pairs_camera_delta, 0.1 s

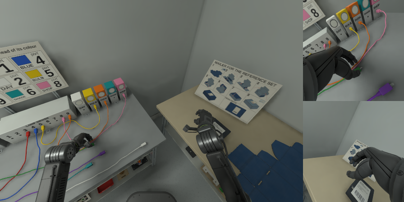R 232 84 594, -2 18 98, 48 -86 17, 21, tips 13 22 104, 20 56 106, 5 57 105, -8 34 56, -18 33 50. L -332 225 632, 23 55 80, 47 66 -59, 21, tips 13 -22 104, 20 -56 105, 6 -57 105, -8 -34 56, -18 -32 50. Base. Head 0 48. Camera 1513, 0 -67 -74

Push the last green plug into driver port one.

R: position x=+0 y=+0 z=+0 grip=-1 thumb thumb_x=+0 thumb_y=-1 thumb_z=+1 index index_x=+0 index_y=+0 index_z=+0 middle middle_x=+0 middle_y=+0 middle_z=+0 little little_x=+1 little_y=+0 little_z=-1 | L: position x=+22 y=+6 z=+23 rotation rx=+0.2 ry=+0.1 rz=-0.1 grip=+1 thumb thumb_x=+0 thumb_y=+0 thumb_z=+0 middle middle_x=+0 middle_y=+0 middle_z=+0 ring ring_x=+0 ring_y=+0 ring_z=+0 little little_x=+0 little_y=+0 little_z=+0 | base forward=+0 left=+0 turn_left=+0.0
